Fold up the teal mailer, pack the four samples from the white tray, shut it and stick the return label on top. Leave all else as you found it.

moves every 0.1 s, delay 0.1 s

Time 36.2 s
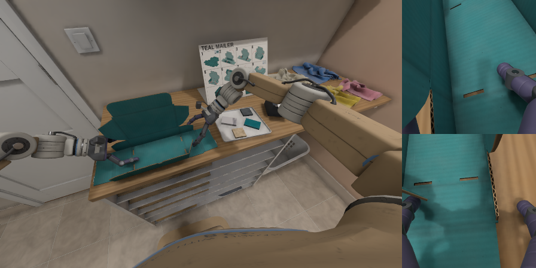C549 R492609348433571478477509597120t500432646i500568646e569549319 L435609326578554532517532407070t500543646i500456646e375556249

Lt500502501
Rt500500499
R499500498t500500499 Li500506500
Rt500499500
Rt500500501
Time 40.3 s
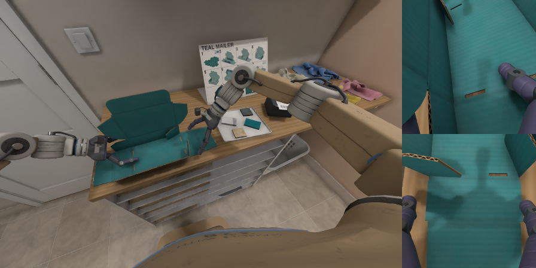C549 R499608339448583481467501594126t500426646i500573647e578545319 L435609327578553533518532407071t500544645i500457646e375556248

R531495492504502482500t500499500e505468503
R530495491503502481500t500501500i500501500e499468501
R529495491503502481500e494468501 Lt500499501
R528495491503501482500e492469501
R528495491503501482500e488471499
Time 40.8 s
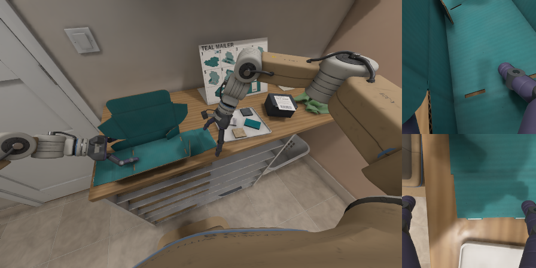C549 R516606335476596488471505596126t500426646i500574647e579529320 L435609327578554533518531407071t500544646i500457646e375556249

R525499491502502484500e488476499 Lt500499501
R518509492502501488500e489487500
R510516493501500492500e489497501
R502514494e490502501
R496509494 Lt500499500
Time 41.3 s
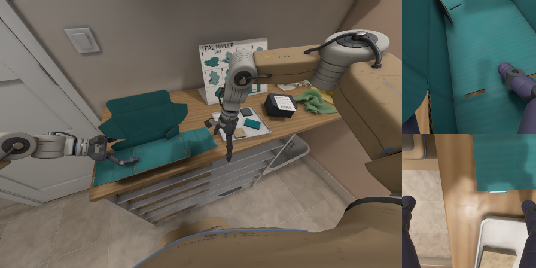C549 R524611331495599490474508596126t500426646i500574647e575523320 L435609327578554533518531407071t500544646i500457646e375556249

R492503493
R492500493499501503500 Li500515500
R495500496496501510500
R499500499494501515500i500498501
R502499500493500518500i500497501 Lt500498500
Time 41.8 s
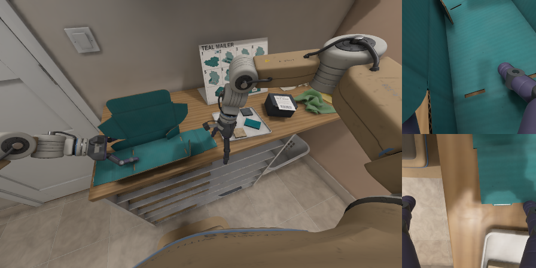C549 R521611330483598487475508597126t500426646i500576646e581527320 L435609327578554533518531407071t500544646i500457647e375556249

R501500499493500518500 Li500515499
R500500499492500518500i500496501
R500500499492500517500 Lt500498501
R499500499493500517500i500495502
R499500498493500517500i500494502
